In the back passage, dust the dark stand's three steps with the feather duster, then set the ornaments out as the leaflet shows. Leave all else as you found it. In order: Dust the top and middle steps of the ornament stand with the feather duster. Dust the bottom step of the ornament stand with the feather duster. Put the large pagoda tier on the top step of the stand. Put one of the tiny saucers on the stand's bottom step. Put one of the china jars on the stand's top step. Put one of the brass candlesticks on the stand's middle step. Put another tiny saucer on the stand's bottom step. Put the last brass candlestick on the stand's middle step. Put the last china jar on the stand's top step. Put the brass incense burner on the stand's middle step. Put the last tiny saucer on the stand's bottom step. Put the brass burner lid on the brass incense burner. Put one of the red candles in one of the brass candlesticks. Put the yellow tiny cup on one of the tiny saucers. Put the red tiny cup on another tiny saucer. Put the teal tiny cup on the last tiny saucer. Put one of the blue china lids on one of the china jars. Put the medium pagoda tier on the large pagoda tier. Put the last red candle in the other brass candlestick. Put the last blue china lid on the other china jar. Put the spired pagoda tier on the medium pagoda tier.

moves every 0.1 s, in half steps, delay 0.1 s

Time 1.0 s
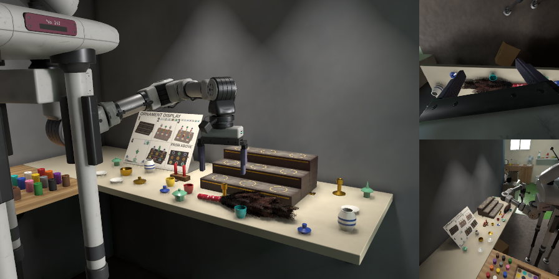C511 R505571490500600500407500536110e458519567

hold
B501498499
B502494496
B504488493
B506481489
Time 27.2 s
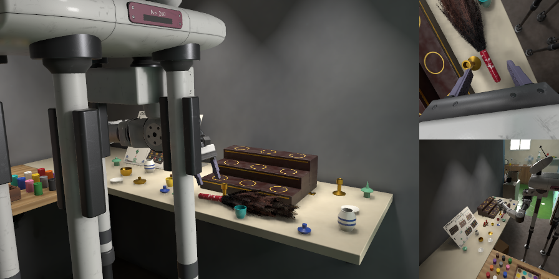C511 R496600561527593474421506439077e396550545

R463490507516536504500e494490490
R461496507516536504500
R461502507515538506500
R461506507515536506500
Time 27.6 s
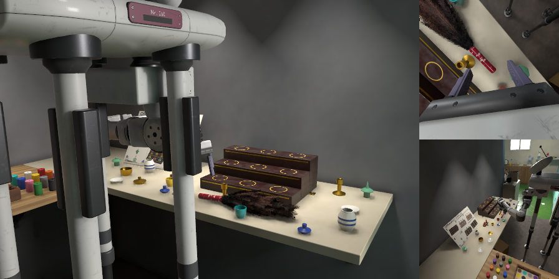C511 R488597562516597480406509467077e393546542

R461508507513536505500
R461510507515536506500
R461510509515536506500
R461510509515536506500
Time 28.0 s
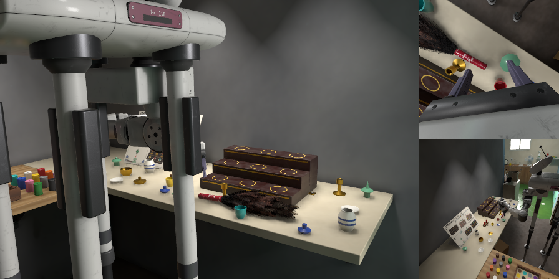C511 R480599563508599488400507494077e390545537

R459512508515538506500
R459512508515536506500
R463508507511530505500
R470504505507522504500
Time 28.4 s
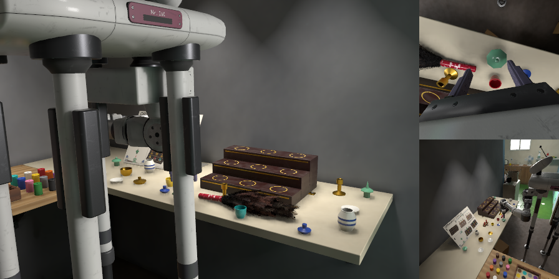C511 R472601565502600496402503518077e387544532

R483502502506512501500
hold
hold
hold
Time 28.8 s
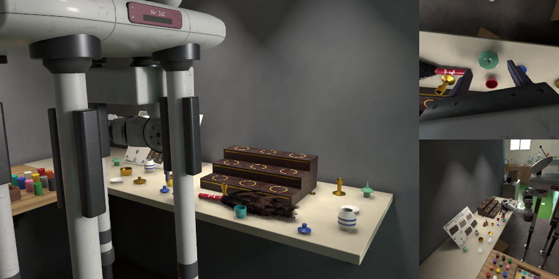C511 R468602566501600501404500528077e385543528

R502518500500498500500
R502538500
R502552499e504534501
R502554499500498500500
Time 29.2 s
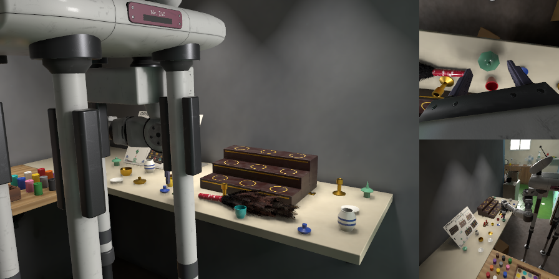C511 R468607566500600500404500528077e386547528

R500546500
R500534500500500500460
R500518500500500500460
R500508500500500500460
